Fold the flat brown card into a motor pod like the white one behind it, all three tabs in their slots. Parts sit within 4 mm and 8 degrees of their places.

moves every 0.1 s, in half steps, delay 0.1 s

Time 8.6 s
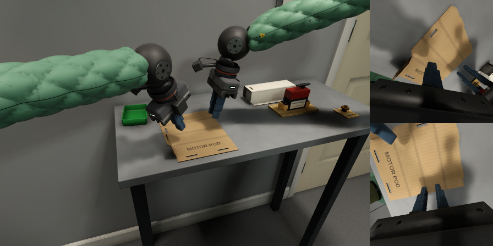C533 R524591408480598495472499596020e651492383 L500589386525591532569460561000e401532276

R471500564506500489500 L501506537535558526500e501518515
R467502564504500489500 L506510534535558526500e502520518
R462506560504500489500 L509514531535558526500e502524518
R455510556505502491500 L514516531536560529500e500526517
R453516546505502491500 L516518530536560529500e500530517
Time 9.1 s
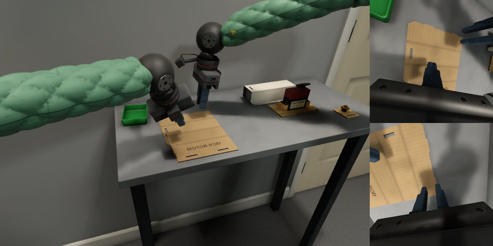C533 R514593424490599499472498596020e634496386 L501592395525585547595470504000e401536278

R456516530506500489500 L517514522535558526500e498526510
R462516516506500489500 L516512515535558526500
R473510503505500491500e443526508 L512506507532552523500
R485506501505500493500e463530512 L509504504527544519500
L506498502515526512500
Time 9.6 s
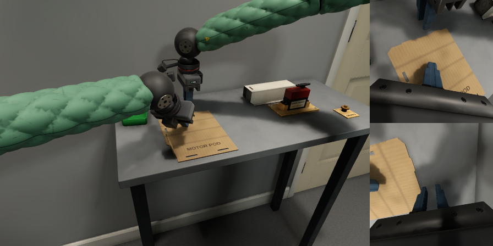C533 R505597429498600503472497596020e620499387 L504595399532576557588497454000e400541278

hold
hold
hold
R502508494500498500500 L502510501
R505516491500496500500 L503522503
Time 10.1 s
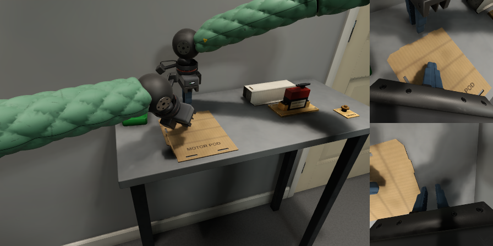C533 R505598428499600503472496596020e619500387 L504596399533575557586500450000e400541277

R508514486 L502522505
R510502480 L500516504
R506492483
R504484491498500499500 L500516506
R504478491494500498500
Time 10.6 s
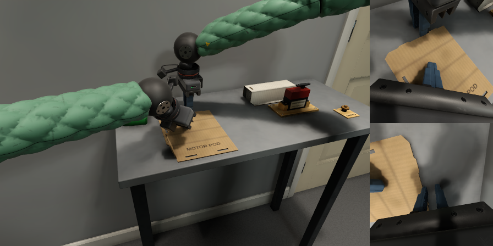C533 R506598426499600504470496595019e620499387 L504598399534575557586499449000e399543278

R505474487491500496500
R506472483482500495500
R507472477475500493500
R510476468468498490500
R514484458464498488500e481536516
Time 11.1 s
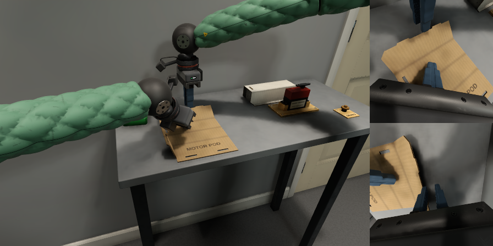C533 R507592422504599489471511595018e620502388 L504598399534575557586499449000e399543278

R516496453461500490500e482540519
R517508451466500489500
R516518459475500493500
R511524470
R502518501504500501500 L502516507
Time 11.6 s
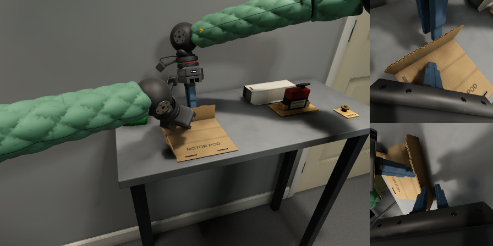C533 R509592414510594467472535590020e619506391 L504598399534575557586499449000e399543278

R493506529518500505500 L502514505
R486504548523500507500 L501510503
R485502552521498506500e475502497 L502504501
R488500536515500506500 L504494495
R491498512 L506482483
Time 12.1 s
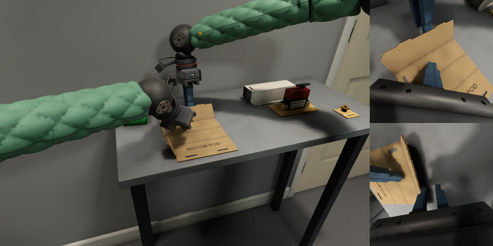C533 R506594424506598481471520594020e617506390 L504598399534575557586499450000e399542278

R489496496502500501500 L512468457
R483496489 L514462435e489486466
R477500487 L515470420e489490462
R476502489 L515484420e487500461
R478504491 L513498421e487508461
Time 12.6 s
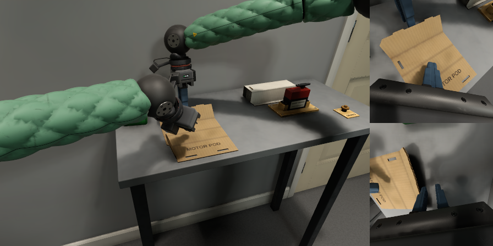C533 R501594422506598482471519594020e613506389 L507591384533575557587500450000e396539268

R482504495 L508508422e485512456
R491500496 L503516435
R495498496 L497524452
L494524472
L494520487
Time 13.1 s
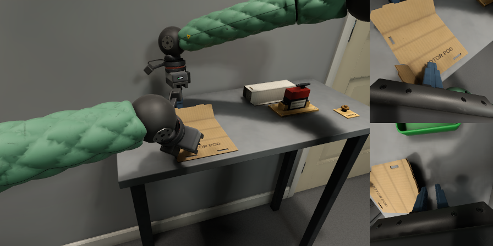C533 R498595421506598482471519594020e610507389 L507595369533575557587500450000e393542259

L497520497
L500522500
hold
L503518499
hold
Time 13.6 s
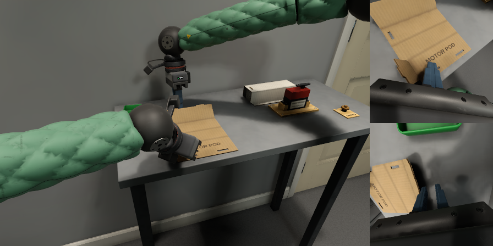C533 R498595421506598482471519594020e610507389 L506598369534574558587500450000e392545256

hold
R514498480486504497500
R524498460475508493500 L503518499495502502500
R525496458475506493500
R515488465482502495505e493516506
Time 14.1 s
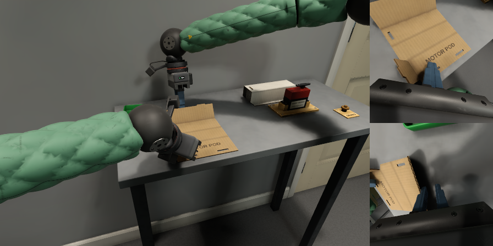C533 R500595416508595471475530592020e611509390 L506598369534574558586500449000e392545256

R511466472484500496500e491504501
R508444473484500496523 L500518500497500501500
R509432465484500496500 L501516498506500496500
R513434454482500495523 L501516498516500491500
R517446438481500495500 L501516498522500487500
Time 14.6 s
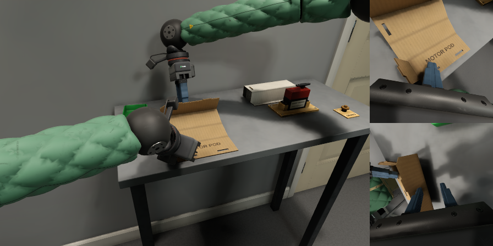C533 R503585409511590458476543587052e613508390 L506598369536570561586500449000e392546255

R520464424481500495515e511496500 L501516498523500485500
R525480411481500495500e515498501 L502516501523500485500
R528490404481500495500e518502503 L503516499520500486500
R524504413481502495500e514516509 L504516500511500493500
R521512427481502495500e507522511 L504516501
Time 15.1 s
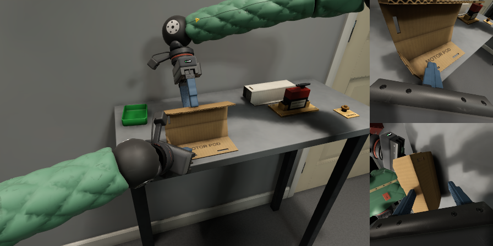C533 R509578386516580442479560577078e620505390 L505597368545548575586500449000e388560243

R515520448481500495500e499530515 L502506501
R512526462482500495496 L496496494
R508524473 L484492475
R509516478504500501496 L473488453
R507512481519500505500 L457484439
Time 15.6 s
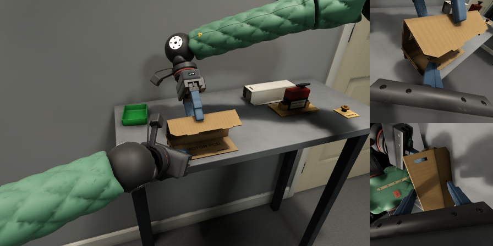C533 R511582377518571432481570569072e622509392 L503597365545549575586500449000e388559240

R506510485529500509496 L448484446
R505510491535500509500e503458480 L445486477
R503512497535500509496e500456477 L451488511
R504514500535500509500e500458477 L464490538
R504514500534500511500e500460477 L482492547
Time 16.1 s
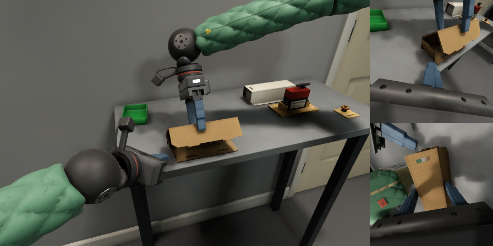C533 R512585374512588455477547585065e626498386 L489593360545550574586500449000e388558220

R504512500533500510500 L505494543
R503512499529500509500 L520494531
R503506499519500505500 L524496520
L522498510
L514498503
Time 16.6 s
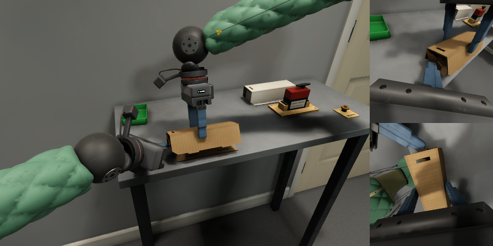C533 R512587374507596473475528593066e627490382 L492593368545550574586500449000e388557230

R502500501
hold
L503498499
hold
hold
L504500500
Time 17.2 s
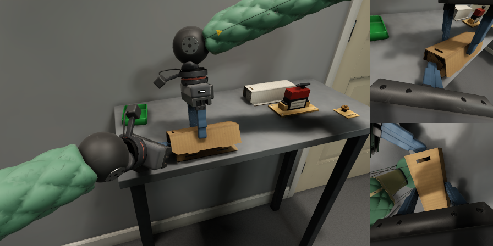C533 R512587374507596473475528593065e627490382 L492593368544550574586500449000e388557231

hold
hold
hold
R502502501516500504495 L504498501
R502504501531500508500
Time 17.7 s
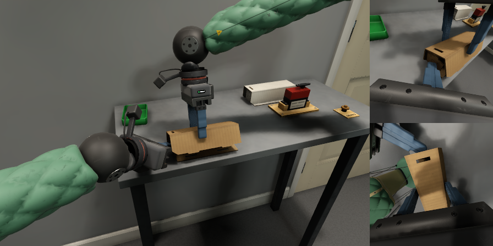C533 R512587374506597476475525593065e627488381 L492593368544550574586500449000e388557231

R503506499537500510500 L504496500500502500500
R503504497534500511495e483454461 L505496498
R503506499523500507500
R502508501512500502500 L506498500
R501512503
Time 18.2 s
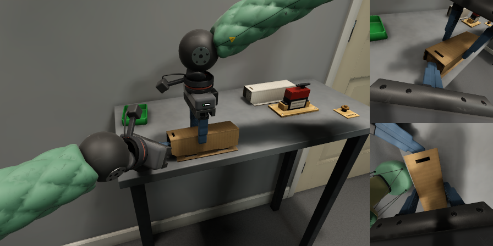C533 R512589374500600499474501597059e626478372 L493593368545550574586500448000e388557232

R501514503 L507498503e502494511
R502514501 L508498501
R503512499 L509498499
hold
R503504497
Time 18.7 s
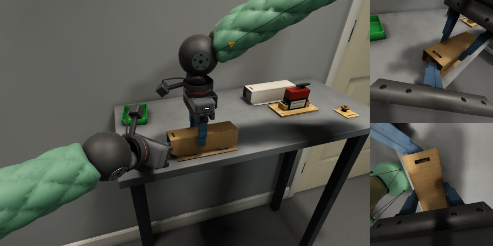C533 R512591375500600500474500597059e625478372 L494593369545550574586500448000e388556233

hold
L504496500
R503502497500500500493 L501496498
R503504499 L488492491
L475486482500498500500
R501506498 L475468482
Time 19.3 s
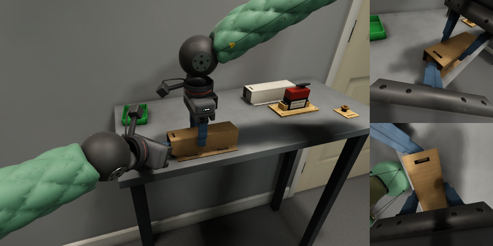C533 R512591375500600501474499597057e625478372 L492592368545550574586500448000e388556229

R501510498 L485452488
R503514499 L505448498
R503518499 L522452504
R503520499 L548472510
R503522499 L563494509e506482564
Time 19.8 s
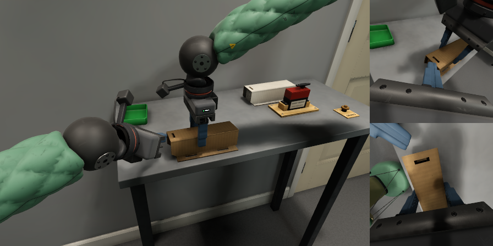C533 R512592375500600502474498596058e624478372 L492582366544550574586500449000e388552230

L551512507
R503516499 L525520503
L507522498
L503520497
L503520499
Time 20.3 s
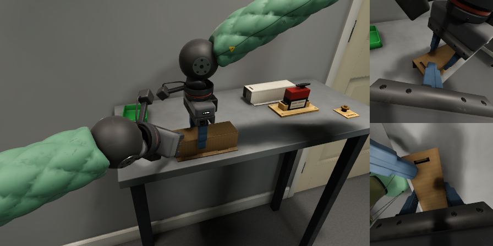C533 R512593375500600502474498596058e624478373 L500584367545549575586500449000e388552236

hold
hold
R503504499494500500514 L504512501
R503500499496500500526 L502504501
R503492499496500499500 L500488496
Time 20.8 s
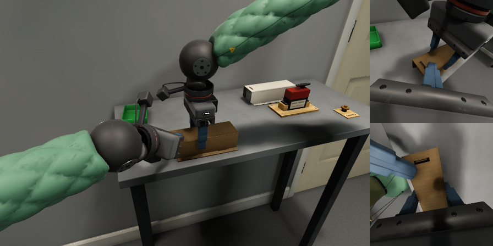C533 R512594375500600501474499596072e624479373 L500584367545548575586500449000e388553236

R503474497 L494470487
R504456495e506492496 L483450472
R507440494e512488492 L471444459
R510422495e519484488 L463450450
R516410497e529482485 L459462450
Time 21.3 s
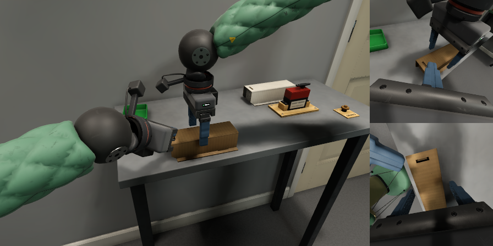C533 R512586374500600500474500596084e627476371 L496577363545550574586500449000e388551227

R524414498e533482487 L460472453
R529426498e532486489 L466478459
R527450497e524492494 L477484470
R520470497e511498498 L487490482
R511488498e499502502 L495496492
